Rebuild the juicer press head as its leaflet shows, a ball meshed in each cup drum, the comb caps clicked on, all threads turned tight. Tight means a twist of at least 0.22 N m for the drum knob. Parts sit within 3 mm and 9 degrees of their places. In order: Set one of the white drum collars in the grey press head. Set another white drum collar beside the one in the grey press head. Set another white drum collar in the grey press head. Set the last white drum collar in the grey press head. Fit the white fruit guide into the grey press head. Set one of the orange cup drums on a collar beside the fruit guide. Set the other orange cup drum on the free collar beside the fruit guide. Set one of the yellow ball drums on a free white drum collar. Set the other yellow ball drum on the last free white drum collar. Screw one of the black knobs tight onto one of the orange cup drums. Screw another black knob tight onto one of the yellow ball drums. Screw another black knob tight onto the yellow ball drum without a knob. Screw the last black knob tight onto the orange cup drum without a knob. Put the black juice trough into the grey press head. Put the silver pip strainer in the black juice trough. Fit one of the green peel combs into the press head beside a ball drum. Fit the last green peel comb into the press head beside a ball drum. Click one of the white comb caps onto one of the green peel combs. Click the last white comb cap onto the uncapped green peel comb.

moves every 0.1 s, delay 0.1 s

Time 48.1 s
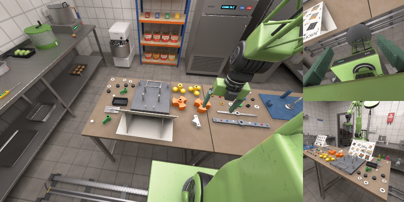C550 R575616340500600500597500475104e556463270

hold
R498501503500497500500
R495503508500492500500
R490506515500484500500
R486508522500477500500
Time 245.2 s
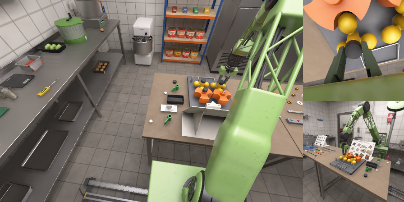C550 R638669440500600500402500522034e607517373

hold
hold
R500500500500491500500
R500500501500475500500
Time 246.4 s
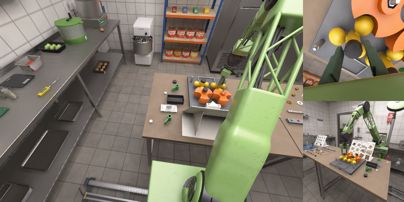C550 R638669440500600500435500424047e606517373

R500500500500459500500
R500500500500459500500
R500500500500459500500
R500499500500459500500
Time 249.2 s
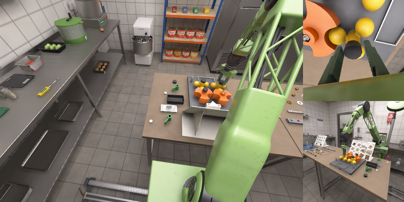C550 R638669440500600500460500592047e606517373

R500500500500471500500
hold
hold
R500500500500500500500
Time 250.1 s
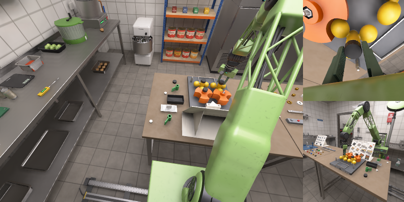C550 R638669440500600500426500568035e606517373

hold
hold
R499500501500501500500
R499500501500512500500
R499500501500528500500
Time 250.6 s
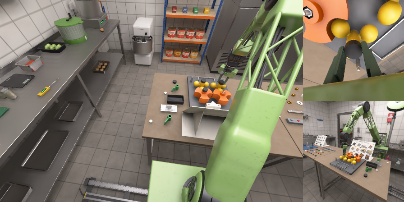C550 R638670440500600500427500568034e606517373

R499500501500539500500
R499500501500542500500
R499500501500541500500
R499500501500541500500
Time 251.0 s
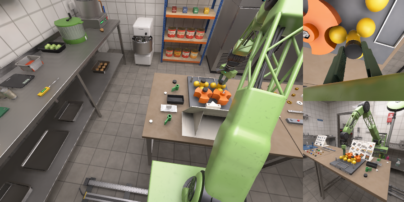C550 R638670440500600500468500595034e606517373

R499500501500542500500
R499500501500542500500
R499500501500542500500
R499500501500542500500
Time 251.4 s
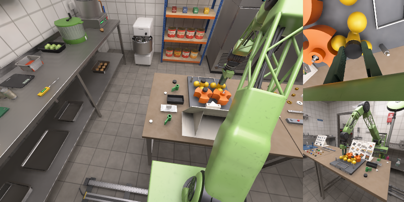C550 R638670440500600500527500596034e606517373

R499500501500542500500
R499500501500541500500
R499500501500541500500
R499500501500542500500
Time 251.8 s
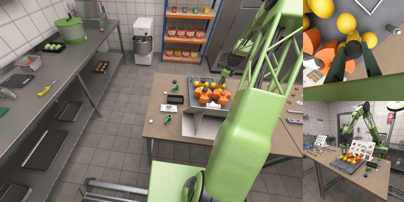C550 R638670440500600500577500563034e606517373

R499500501500542500500
R499500501500542500500
R499500501500542500500
R499500501500541500500
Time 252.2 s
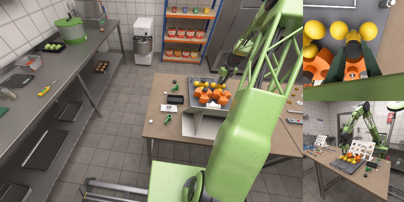C550 R638670440500600500600500507034e606517373

R499500501500541500500
R499500501500542500500
R500500501500542500500
R500500501500542500500
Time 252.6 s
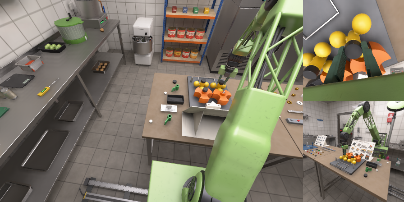C550 R638670440500600500586500449034e606517373

R500500501500542500500
R499500501500542500500
R499500501500541500500
R500500501500541500500
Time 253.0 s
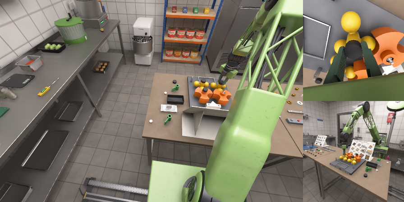C550 R638670440500600500548500412034e607517373

R500500501500542500500
R500500501500542500500
R500500501500542500500
R500500501500542500500
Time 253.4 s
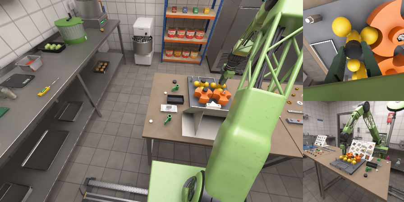C550 R638670440500600500482500402034e607517373

R500500501500542500500
R500500501500541500500
R500500501500541500500
R500500501500542500500
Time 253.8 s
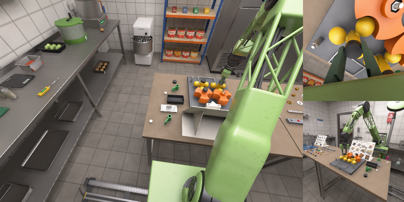C550 R638670440500600500429500429034e607517373

R500500501500542500500
R500500501500542500500
R499500501500542500500
R499500501500540500500
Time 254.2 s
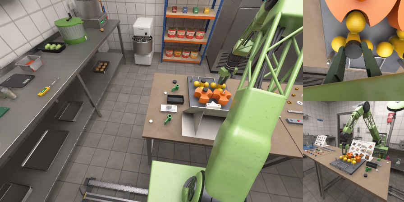C550 R638670440500600500401500483034e607517373

R500500501500526500500
R500500501500511500500
hold
hold
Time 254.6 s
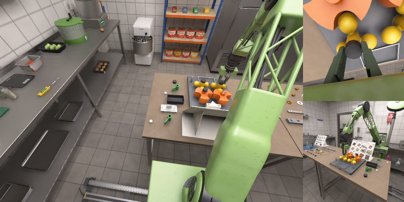C550 R638670440500600500402500521034e607517373

R500500500
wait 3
R500500500500500500513
hold
hold
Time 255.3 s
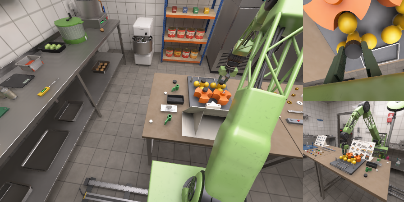C550 R638670440500600500402500522035e607517373

hold
hold
R500500500500488500500
R499500501500471500500
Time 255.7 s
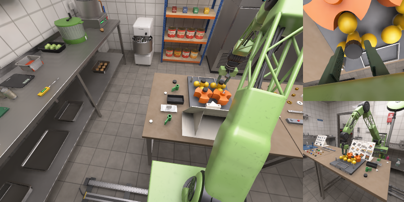C550 R638670440500600500402500522047e607517373

R499500501500461500500
R500500500500459500500
R500500500500460500500
R500500500500460500500
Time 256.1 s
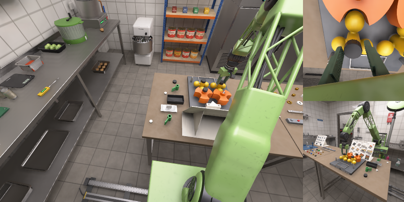C550 R638670440500600500404500472047e606517373

R500500500500459500500
R500500500500459500500
R500500500500459500500
R500500500500459500500
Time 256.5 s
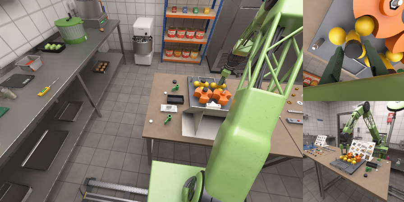C550 R638670440500600500437500422047e606517373

R500500500500459500500
R500500500500459500500
R500500500500459500500
R500500500500461500500
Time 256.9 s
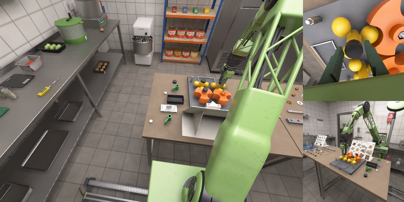C550 R638670440500600500493500400047e606517373

R500500500500475500500
R500500500500490500500
hold
hold
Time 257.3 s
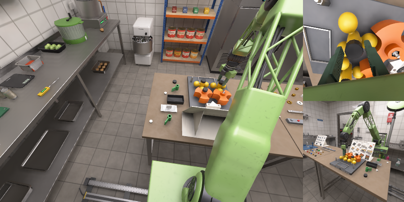C550 R638670440500600500531500405047e606517373

R500500500500501500460
R500500500500501500460
R500500500500500500460
R500500500500500500464
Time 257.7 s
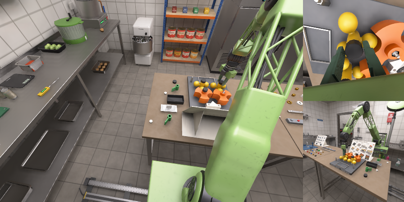C550 R638670440500600500530500405036e606517373

hold
hold
R500499501500502500500
R500499501500515500500
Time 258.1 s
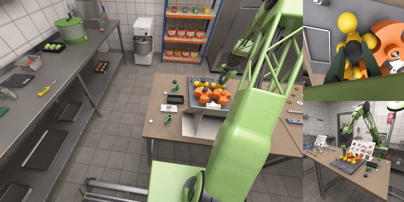C550 R638670440500600500530500405034e607517373

R500499501500531500500
R500499501500539500500
R500499501500541500500
R500500501500541500500
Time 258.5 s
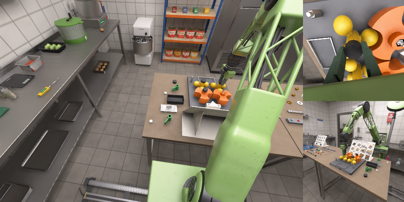C550 R638670440500600500494500400034e607517373

R500500501500541500500
R500500501500542500500
R500500501500542500500
R500500501500538500500
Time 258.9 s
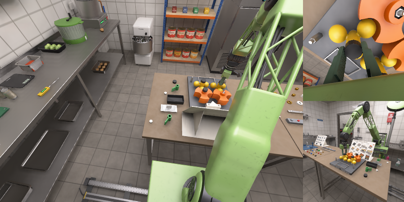C550 R638670440500600500438500421034e607517373

R500500501500533500500
R500499500500527500500
R500499500500521500500
R500499500500516500500
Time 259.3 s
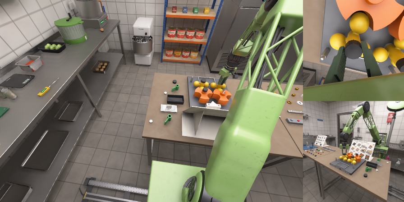C550 R638670440500600500409500459034e606517373

R500499500500514500500
R500499500500511500500
R500499500500509500500
R500499500500507500500
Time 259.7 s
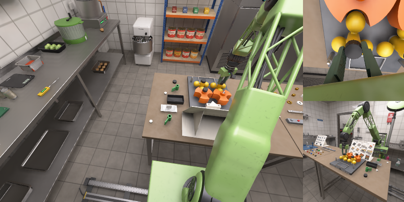C550 R638670440500600500403500477034e607517373

R500499500500505500500
hold
hold
hold
hold
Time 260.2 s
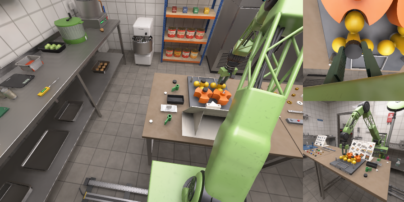C550 R638670440500600500402500482034e607517373

hold
hold
R500498500
hold
hold
R500498500500502500518
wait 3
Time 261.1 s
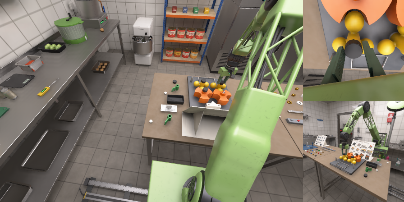C550 R638669440500600500401500483046e606517373

R500501500
hold
R500496500
R500488500
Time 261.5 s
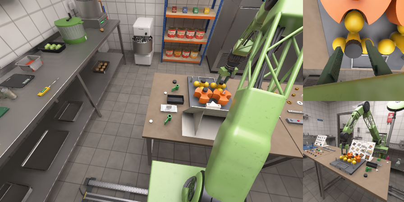C550 R638670440500600500401500484052e606517373

R496479502500496500500
R488474505500490500500
R477477509500481500500
R467486513500472500500
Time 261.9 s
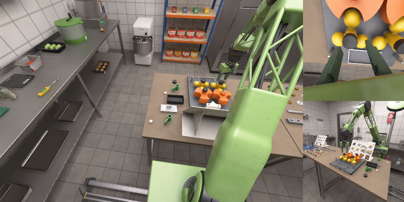C550 R634660441500600500403500474052e603513370

R460497516500466500500
R458502517500464500500
R458502516500464500500
R458504517500464500500
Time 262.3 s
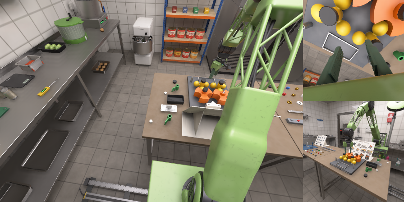C550 R618659448500600500428500431052e593511372

R458506517500464500500
R458507517500465501500
R459508516500465501500
R459509516500464500500
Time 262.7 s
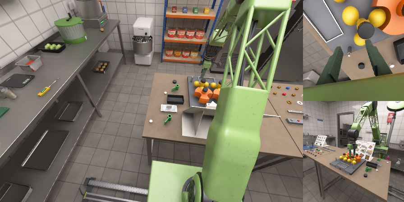C550 R600661455500600500473500404052e583513378

R458510517500464500500
R458511517500464500500
R458512516500464500500
R458513516500464500500
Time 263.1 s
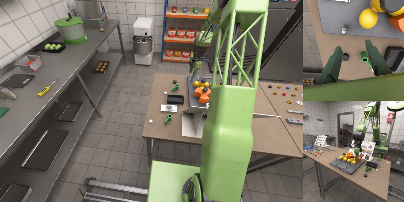C550 R582666462500600500526500403052e572517384

R458515517500464501500
R459519517500464501500
R461522516500467500500
R465524514500471500500
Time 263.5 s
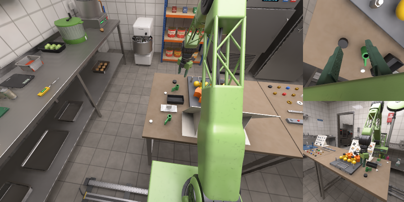C550 R564673469500600500572500430052e561523390

R474524510500478500500
R487520506501488501500
R494513502501495501500
R499506500
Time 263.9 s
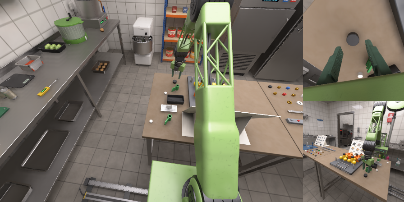C550 R555682473500600500588500452052e554531397

hold
R500500500500500500500
hold
R500504500
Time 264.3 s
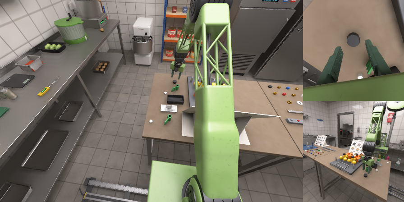C550 R554683473500600500588500453052e554532398

R500512499
R500520500
R500524500
R500523500
